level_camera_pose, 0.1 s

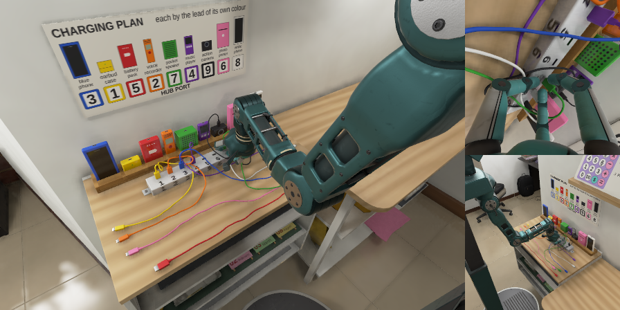R -12 545 637, -38 72 58, -44 -69 58, 19, tips 0 -14 148, 17 10 153, -17 10 152. Base. Camera 592, 1 67 74, 100 -1 0
R497636409462572558456431558019t500500500i500500500m500500500 B500500500

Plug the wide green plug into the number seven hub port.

R497637409463573557456432558028t500485506
